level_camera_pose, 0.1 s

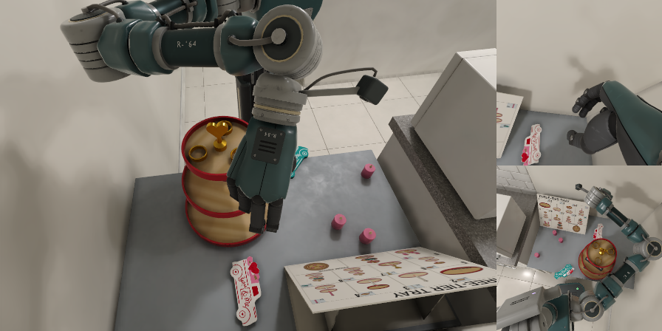R 23 360 175, -2 100 -7, -30 -7 -95, 28, tips 14 25 124, 24 68 125, 7 68 125, -10 40 66, -21 39 60. Base. Camera 1579, -2 81 58, 100 3 0
R506590294498600493470493405028t500500500i500500500m500500500r500500500l500500500 B500500500

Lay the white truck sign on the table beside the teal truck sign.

Rr500500501 B535474532
